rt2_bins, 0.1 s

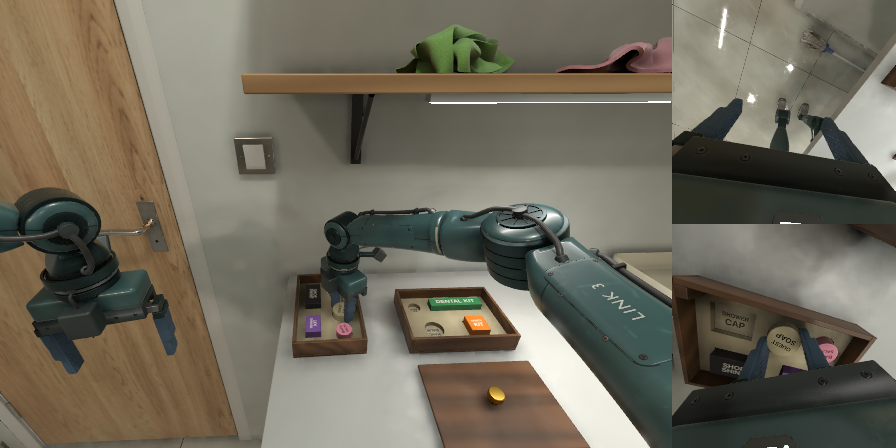R 595 -153 32, 2 1 -100, -94 -34 -2, 43. L 457 202 162, -1 0 -100, 0 -100 0, 110. Base. Camera 118 -22 510, 86 -21 -46, -24 -97 0

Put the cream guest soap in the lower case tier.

0 128 129 128 128 128 128 133 128 128 128 128 128 128 0 128 128 128
